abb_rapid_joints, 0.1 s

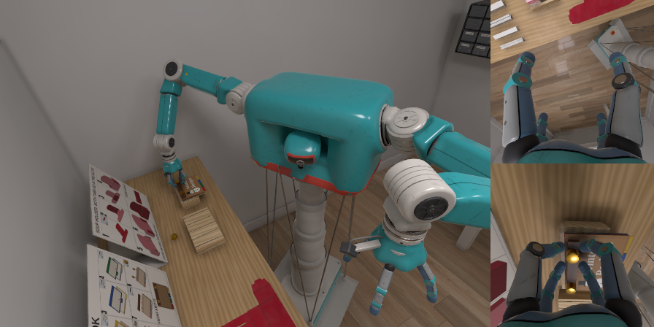R joints -2 106 -46 115 86 -40 -90, 223 -555 74, 0 0 -100, -33 94 0, 33, tips 0 -23 123, 24 0 123, 0 23 123, -23 0 123. L joints 65 73 -39 110 -82 109 -37, 410 336 355, 0 0 -100, 0 -100 0, 126, tips 0 73 123, 73 0 123, 0 -73 123, -73 0 123. Torso joints 545. Base. Camera 766 334 851, -61 -53 -59, -59 80 -11
T_ROB_R: MoveAbsJ [-2.1,106.4,-45.7,114.8,85.9,-40.0,-89.6], vmax, fine, tool0;
T_ROB_R: g_MoveTo 33.4;
T_ROB_R: Set_thumb [0.0,-23.3,122.9];
T_ROB_R: Set_index [23.5,0.0,123.5];
T_ROB_R: Set_middle [0.0,23.5,122.8];
T_ROB_R: Set_ring [-23.2,0.0,122.8];
T_ROB_L: MoveAbsJ [65.0,72.8,-38.7,110.3,-81.5,109.4,-37.2], vmax, fine, tool0;
T_ROB_L: g_MoveTo 126.1;
T_ROB_L: Set_thumb [0.0,72.7,123.1];
T_ROB_L: Set_index [72.8,0.0,123.1];
T_ROB_L: Set_middle [0.0,-72.8,123.1];
T_ROB_L: Set_ring [-72.8,0.0,123.1];
Set_torso [545.0];
Set_base [0.0,0.0,0.0];

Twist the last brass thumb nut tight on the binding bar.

T_ROB_R: MoveAbsJ [-1.9,106.4,-45.9,114.9,85.8,-39.9,-119.7], vmax, fine, tool0;
T_ROB_R: g_MoveTo 26.8;
T_ROB_R: Set_thumb [0.0,-19.3,122.9];
T_ROB_R: Set_index [18.0,0.0,122.5];
T_ROB_R: Set_middle [0.0,20.0,122.8];
T_ROB_R: Set_ring [-19.7,0.0,122.8];
Set_base [-0.1,0.0,0.0];
